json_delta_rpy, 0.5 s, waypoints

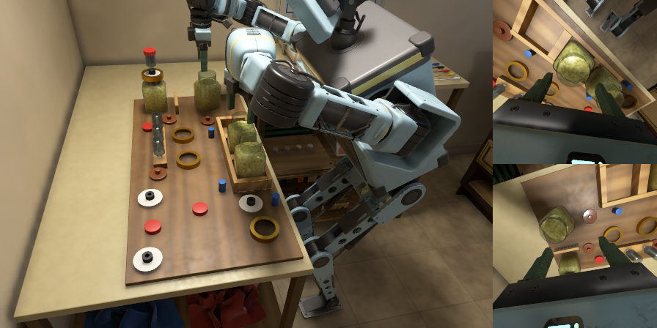R 462 -317 220, 0 0 -100, 1 100 0, 87. L 387 -36 184, 1 0 -100, -44 90 0, 81. Base. Camera 595 833 735, -20 -74 -64, -97 22 5

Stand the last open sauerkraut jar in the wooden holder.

{"right": {"position": {"x": -19.1, "y": -48.3, "z": -38.2}, "rotation": {"roll": 0.0, "pitch": -0.3, "yaw": 0.0}, "grip": 0.77}, "left": {"position": {"x": 92.2, "y": 103.4, "z": 10.5}, "rotation": {"roll": 0.0, "pitch": 0.6, "yaw": -15.0}}, "base": {"forward": 0.0, "left": 0.1, "turn_left": 0.0}}
